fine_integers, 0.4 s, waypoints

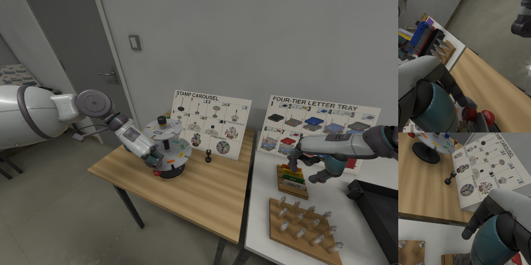R 621 -162 168, 10 -5 -99, 50 87 1, 16, tips 21 33 153, 23 83 154, 9 55 93. L 513 325 124, 33 -7 -94, 18 98 -1, 16, tips 22 -33 153, 23 -84 155, 9 -55 89. Base. Head 22 35. Camera 256 34 499, 76 31 -57, 38 -92 0
62129,-16246,16782,7872,29259,-352,1568,2108,3286,15310,2283,8323,15434,883,5465,9258,51350,32503,12422,2560,27897,-610,1574,2171,-3308,15268,2311,-8373,15467,868,-5472,8873,0,0,0,3916,6094

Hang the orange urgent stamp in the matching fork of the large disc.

62112,-16254,16799,7871,29260,-353,1564,2128,3275,15313,2278,8309,15430,877,5495,9188,50530,34410,14463,2691,27653,-855,1948,2171,-3019,15269,2257,-8577,15465,867,-5474,9164,-10,-9,-1,3916,6095
